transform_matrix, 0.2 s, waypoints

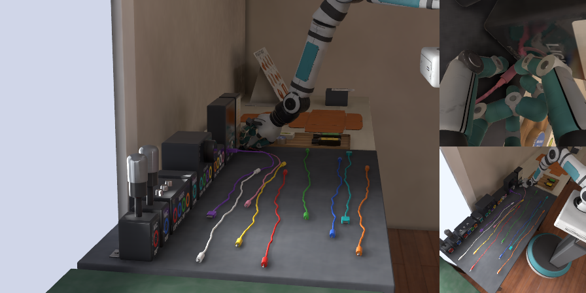R 706 -313 19, 68 -35 -64, -25 -94 24, 26, tips 0 -22 146, 17 -6 147, 10 14 147, -13 18 146, 20 6 93. Base. Camera 359 1984 519, 19 -96 -21, -98 -19 0
matrix: 0.686 -0.253 0.683 0.706 -0.003 -0.938 -0.346 -0.313 0.728 0.235 -0.644 0.019; gripper: 0.026; thumb: 0.000 -0.022 0.146; index: 0.017 -0.006 0.147; middle: 0.010 0.014 0.147; ring: -0.013 0.018 0.146; little: 0.020 0.006 0.093
base: 0.000 0.000 0.000

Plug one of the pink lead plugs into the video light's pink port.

matrix: 0.685 -0.257 0.681 0.706 -0.004 -0.937 -0.350 -0.313 0.728 0.237 -0.643 0.016; gripper: 0.025
